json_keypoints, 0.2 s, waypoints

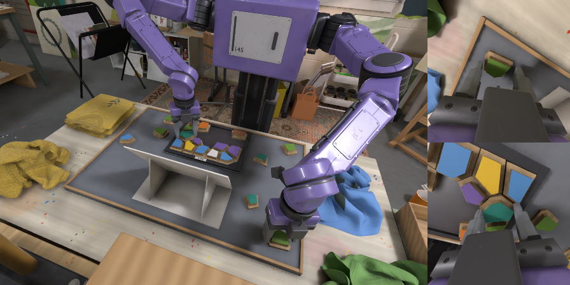R 400 -151 50, 0 0 -100, 58 -81 0, 53. L 644 229 46, 0 0 -100, 40 -92 0, 56. Base. Camera 930 149 552, -70 -25 -67, -37 93 4
{"right": {"points": [399.9, -151.2, 169.9, 378.6, -121.9, 49.8, 421.0, -181.0, 49.9]}, "left": {"points": [644.4, 229.1, 166.4, 659.1, 194.5, 46.3, 629.2, 264.2, 46.5]}, "base": [0.0, 0.0, 0.000]}

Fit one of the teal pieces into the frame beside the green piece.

{"right": {"points": [400.5, -152.1, 165.7, 380.2, -123.9, 45.7, 420.8, -180.6, 45.8]}, "left": {"points": [644.4, 229.2, 157.2, 659.3, 194.5, 37.1, 629.3, 264.2, 37.3]}, "base": [-0.1, 0.0, 0.000]}
